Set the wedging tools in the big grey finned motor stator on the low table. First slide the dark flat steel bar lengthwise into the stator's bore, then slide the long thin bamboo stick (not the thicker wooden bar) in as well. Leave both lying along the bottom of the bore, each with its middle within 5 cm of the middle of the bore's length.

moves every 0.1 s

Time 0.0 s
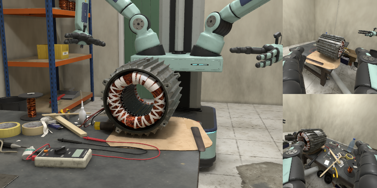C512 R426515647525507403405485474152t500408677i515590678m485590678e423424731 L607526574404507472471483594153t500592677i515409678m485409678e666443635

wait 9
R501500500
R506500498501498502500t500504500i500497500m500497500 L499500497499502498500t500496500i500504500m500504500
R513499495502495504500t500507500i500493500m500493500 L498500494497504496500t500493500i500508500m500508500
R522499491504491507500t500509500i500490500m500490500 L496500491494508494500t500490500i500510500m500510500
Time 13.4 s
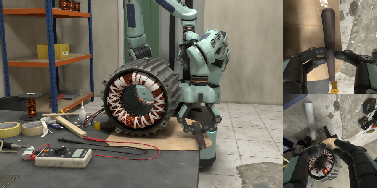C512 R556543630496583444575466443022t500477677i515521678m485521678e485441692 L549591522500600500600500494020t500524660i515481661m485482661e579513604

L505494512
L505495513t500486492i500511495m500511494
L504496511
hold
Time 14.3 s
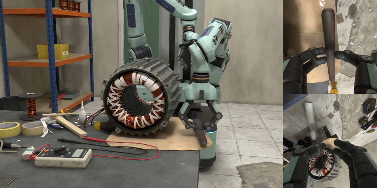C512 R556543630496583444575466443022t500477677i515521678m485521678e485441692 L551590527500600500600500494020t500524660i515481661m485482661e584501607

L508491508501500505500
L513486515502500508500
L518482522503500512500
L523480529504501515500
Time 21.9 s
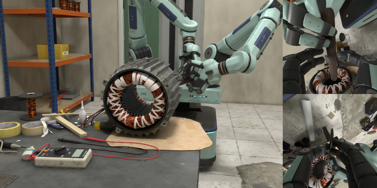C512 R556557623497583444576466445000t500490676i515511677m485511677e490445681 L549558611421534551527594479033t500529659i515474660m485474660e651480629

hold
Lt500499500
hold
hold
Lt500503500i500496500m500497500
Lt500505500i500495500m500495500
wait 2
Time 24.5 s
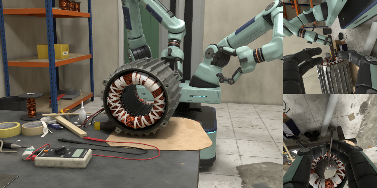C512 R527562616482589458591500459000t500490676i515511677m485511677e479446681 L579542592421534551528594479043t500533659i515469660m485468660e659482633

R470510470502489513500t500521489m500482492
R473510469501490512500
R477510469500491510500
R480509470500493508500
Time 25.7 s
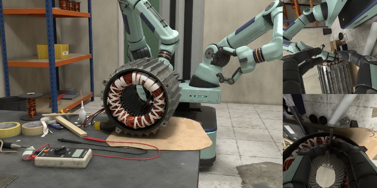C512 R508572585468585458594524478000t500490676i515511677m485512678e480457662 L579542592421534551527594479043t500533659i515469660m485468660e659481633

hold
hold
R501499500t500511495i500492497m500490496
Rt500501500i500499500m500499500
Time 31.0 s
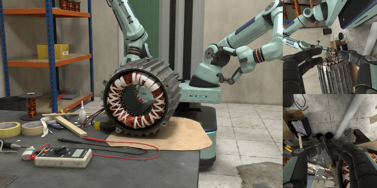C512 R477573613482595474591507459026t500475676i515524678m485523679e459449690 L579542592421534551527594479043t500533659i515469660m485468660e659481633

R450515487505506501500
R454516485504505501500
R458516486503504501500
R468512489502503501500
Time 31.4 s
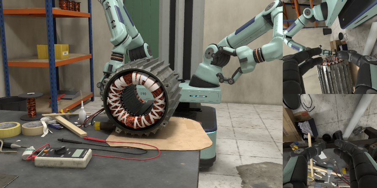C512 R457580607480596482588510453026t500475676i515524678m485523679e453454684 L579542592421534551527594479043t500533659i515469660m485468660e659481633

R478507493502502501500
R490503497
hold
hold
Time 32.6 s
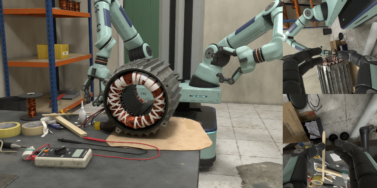C512 R438584612478596484587511451026t500475676i515524678m485523679e447456687 L579542592421534551527594479043t500533659i515469660m485468660e659482633

R478525504e487512493
R487527499e488515486
R493524496
R496517497
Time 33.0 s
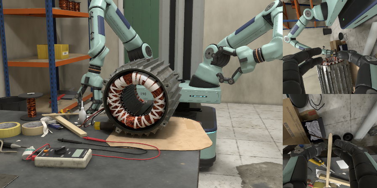C512 R431595612478596484587511451026t500475676i515524678m485523679e443461682 L579542592421534551527594479043t500533659i515469660m485468660e659481633

R498509498
hold
R500499500499500500500
hold
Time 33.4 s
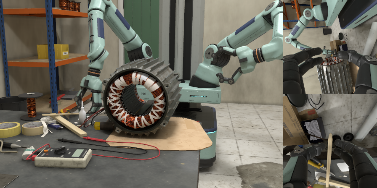C512 R431597611478596484586511451026t500475676i515524678m485523679e442462680 L579542592421534551527594479043t500533659i515469660m485468660e659482633

hold
Rt500502501i500496500m500495500
R500501501t500504501i500495500m500494500
Rt500504500i500495500m500494499
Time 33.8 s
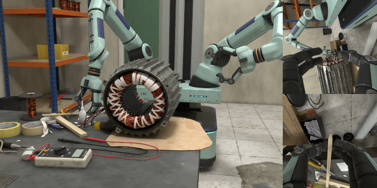C512 R431597612478596484587511451021t500477677i515521678m485520679e442462681 L579542592421534551527594479043t500533659i515469660m485468660e659482633

Rt500506500i500495500m500494500
Rt500506500i500495500m500494500
Rt500505500i500495500m500495500
Rt500500499i500495500m500499500
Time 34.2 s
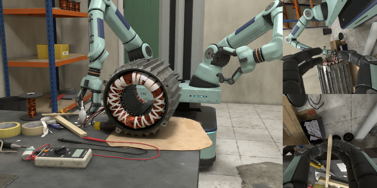C512 R431597612478596484587511451011t500482677i515516678m485515679e442462681 L579542592421534551527594479043t500533659i515469660m485468660e659482633

Rt500503499i500499500m500497499
Rt500507498i500497499m500495498
R500495500t500509497i500497498m500494497
R501487500
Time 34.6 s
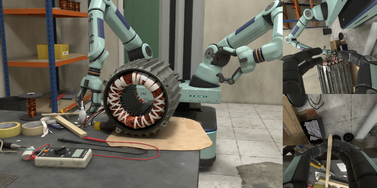C512 R431596612478596484587511451009t500483677i515515679m485514679e442462681 L579542592421534551527594479043t500533659i515469660m485468660e659482633

R502478503i500495498m500494498
R504471508t500506498
R505470511
R505476509
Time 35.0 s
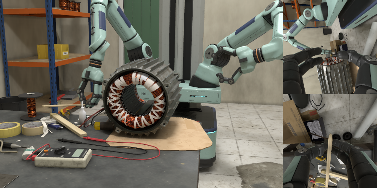C512 R432585615478596483587511451009t500483677i515515678m485515679e445456689 L579542592421534551527594479043t500533659i515469660m485468660e659482633

R503487506
R502495503
hold
hold
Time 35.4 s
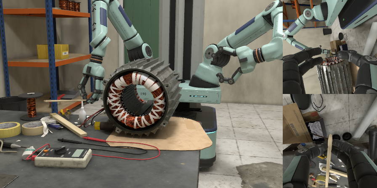C512 R433582616478596484587511451009t500483677i515515678m485515679e446454692 L579542592421534551527594479043t500533659i515469660m485468660e659482633

hold
R502497506501499499500
R506493514501499498500
R510487524501498497500
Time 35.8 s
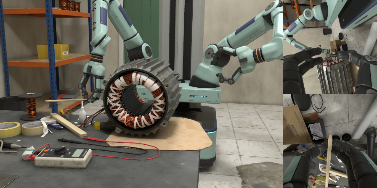C512 R435581619480597484587510452009t500483677i515515678m485515679e447453695 L579542592421534551527594479043t500533659i515469660m485468660e659482633

R514484533502497496500
R516481539503495494500
R519480542504494493500
R521480544505494494500
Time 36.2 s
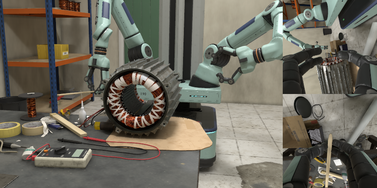C512 R442573634488598486591505458009t500483677i515515678m485514679e453446711 L579542592421534551527594480043t500533659i515469660m485468660e659482633

R524480543505493494500
R527480542506491495500
R529480541507489495500
R531481539509488496500
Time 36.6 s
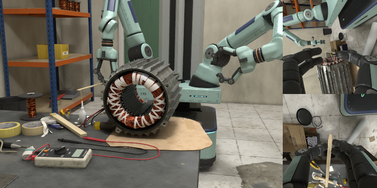C512 R453565652496600493595502470009t500483677i515515678m485514679e464442728 L579542592421534551527594480043t500533659i515469660m485468660e659482633

R533483536509487497500
R538484532509486497500
R542485527509486497500
R547487517507487498500
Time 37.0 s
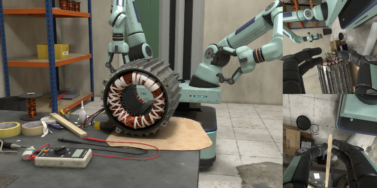C512 R469558666499600504599501489009t500483677i515515678m485514679e471441739 L579542592421534551527594479043t500533659i515469660m485468660e659482633

R551490507505490499500
R553494497504493499500
R552496489502494499500
R550499481
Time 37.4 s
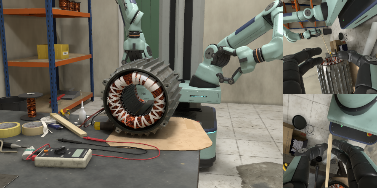C512 R490555666498600508600502501009t500483677i515515678m485514679e468441733 L579542592421534551527594479043t500533659i515469660m485468660e659482633

R547502475499498498500
R539508466498501498500
R531511458496504499500
R523514453495506499500
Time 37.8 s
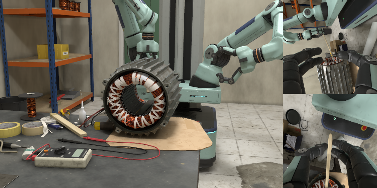C512 R506557652499600506600501500009t500483677i515515678m485514679e463442710 L579542592421534551528594479043t500533659i515469660m485468660e659481633

R518516451495508499500
R515517451495508499500e496515448
R513516451494508500500e499516453
R511515452494508500500
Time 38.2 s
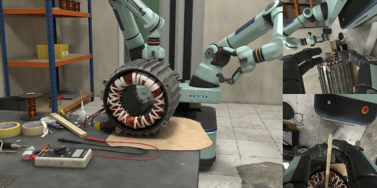C512 R513564632499600500599501489009t500483677i515515678m485514679e462449688 L579542592421534551528594479043t500533659i515469660m485468660e659481633

R509515452494508500500
R505514455494507500500
R502511458495506500500
R499509462497504500500
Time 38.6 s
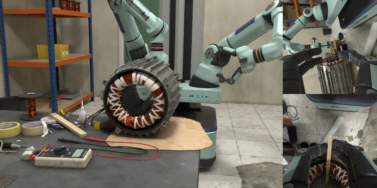C512 R515569613499600494598500479009t500483677i515515678m485514679e464455673 L579542592421534551528594479043t500533659i515469660m485468660e659482633

R497508466498503500500
R495507470
R494505473
R494504478
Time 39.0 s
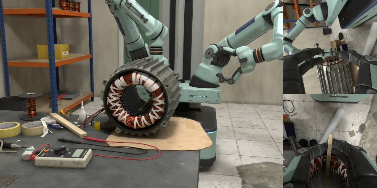C512 R513572600498600493597500477009t500483677i515515678m485514679e465460665 L579542592421534551528594479043t500533659i515469660m485468660e659482633

R496503484
R498502491500499500500
hold
hold
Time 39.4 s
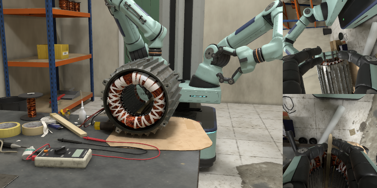C512 R512573596499600494597500477009t500483677i515515678m485514679e465462662 L579542592421534551527594479043t500533659i515469660m485468660e659482633

hold
Rt500503499i500498499m500497499
Rt500499500i500499500m500499500
Ri500501500m500501500
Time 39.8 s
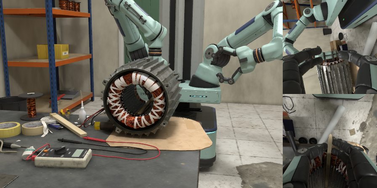C512 R512573596499600493597500477010t500482677i515515678m485515679e465462662 L579542592421534551527594479043t500533659i515469660m485468660e659482633

hold
Rt500500499i500502500m500501500
Rt500499500m500502500
Rt500495500i500505500m500505500
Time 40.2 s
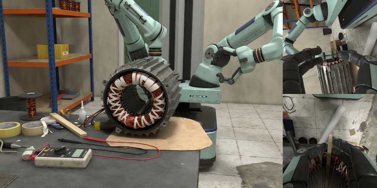C512 R512573596499600493597500477013t500481677i515517678m485516679e465462662 L579542592421534551527594479043t500533659i515469660m485468660e659482633

Rt500495500m500506499
Rt500497500m500504499
hold
R501500504
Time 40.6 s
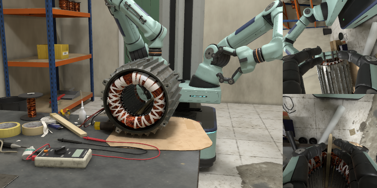C512 R512573596499600493597500477022t500477677i515521678m485521678e465462662 L579542592421534551527594479043t500533659i515469660m485468660e659482633

R503499513
R506498524
R508498534
R508498537499498501500
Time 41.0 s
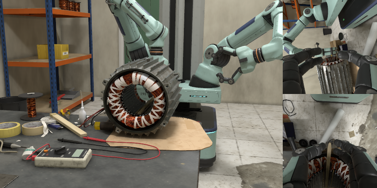C512 R514573605498600493597500477022t500477677i515521678m485522678e465458667 L579542592421534551527594480043t500533659i515469660m485468660e659482633

R507499533496493503500
R506499525494488505500
R504500517494485505500
R502500511494485505500
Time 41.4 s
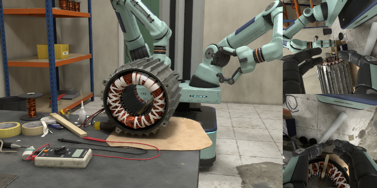C512 R517572616494599485600505492022t500477677i515521678m485522678e467452675 L579542592421534551527594479043t500533659i515469660m485468660e659482633

R501500509493485505500e502494509
R501500508494487505500e501495508
R500501505496491503500
R501500503497495502500
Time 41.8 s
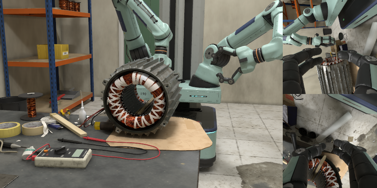C512 R517573619492597475599511510022t500477677i515521678m485522678e468450678 L579542592421534551527594479043t500533659i515469660m485468660e659482633

hold
R500500500
hold
hold
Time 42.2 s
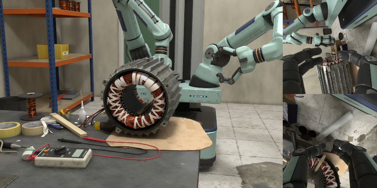C512 R517573619491596474599512511022t500477677i515521678m485522678e468450679 L579542592421534551527594479043t500533659i515469660m485468660e659482633

R499501498499497501500t500503500i500497500m500498500
R498502495498494502500t500506500i500494500m500495500
R497504491496490503500t500506500m500495500
R496504487494488504500t500506500i500494500m500495500
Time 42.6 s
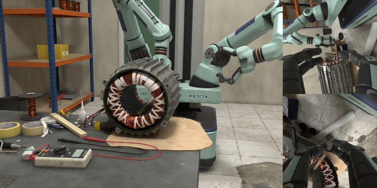C512 R516574617491595470597515519013t500482677i515517678m485518678e468450678 L579542592421534551527594479043t500533659i515469660m485468660e659482633

R496504484495490503500t500506500i500494500m500495500
R495502481496493502500t500506500i500494500m500495500
R494501478t500506500i500494500m500495500
R494500477t500505500i500495500m500495500
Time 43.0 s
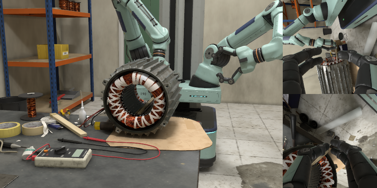C512 R514575609491593464594520529000t500489677i515510679m485512678e468452676 L579542592421534551527594479043t500533659i515469660m485468660e659482633

R494500476m500495500
R493499475t500506498i500495498m500496499
R494499477t500509496i500493497m500493497
R496500482t500509496i500492497m500493497
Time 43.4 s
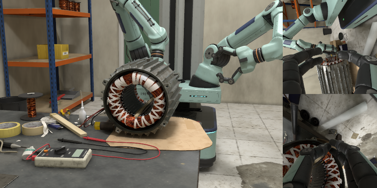C512 R512575599491593464594520529000t500494676i515506678m485507678e467455671 L579542592421534551527594479043t500533659i515469660m485468660e659482633

R498499490t500510495i500491496m500492497
R499500496t500509495i500492496m500493497
Rt500507496i500494497m500495498
Rt500509495i500492496m500494497
